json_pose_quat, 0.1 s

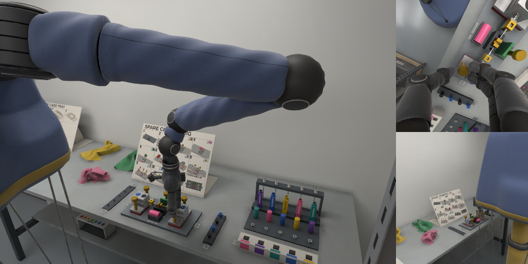R 404 -347 900, 0 0 -100, 90 44 0, 26, tips 0 -25 176, 15 24 178, -15 24 178. Base. Camera -276 -783 1543, 83 40 -38, 42 -91 -3
{"arm": {"position": [0.404, -0.347, 0.900], "rotation": [0.003, -0.529, -0.849, 0.000], "gripper": 0.026, "thumb": [0.000, -0.025, 0.176], "index": [0.015, 0.024, 0.178], "middle": [-0.015, 0.024, 0.178]}, "base": [0.000, 0.000, 0.000]}

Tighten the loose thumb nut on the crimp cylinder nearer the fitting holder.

{"arm": {"position": [0.405, -0.348, 0.901], "rotation": [0.003, -0.337, -0.942, 0.001], "gripper": 0.027, "index": [0.015, 0.024, 0.177]}}
